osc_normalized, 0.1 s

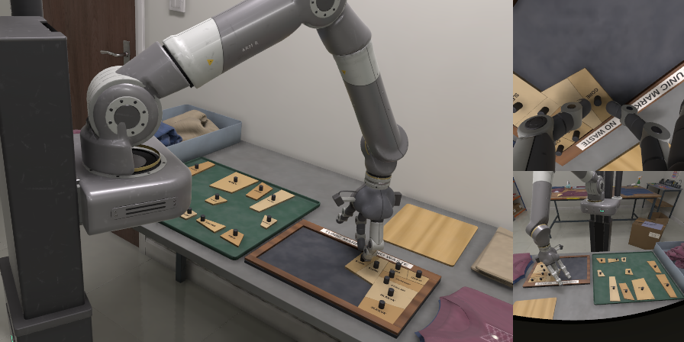R 633 -75 53, 2 1 -100, 39 92 2, 21, tips 0 -23 176, 30 122 159, 0 22 178, -30 124 158. Base. Camera -195 -849 713, 49 77 -40, 86 -51 8

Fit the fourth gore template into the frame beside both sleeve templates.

[-0.003, 0.069, 0.019, 0.000, 0.000, 0.000, 0.72, 0.000, 0.000, 0.000, 0.000, 0.014, -0.010, 0.000, 0.000, 0.000, 0.000, 0.000, 0.000, 0.000, 0.000, 0.000]
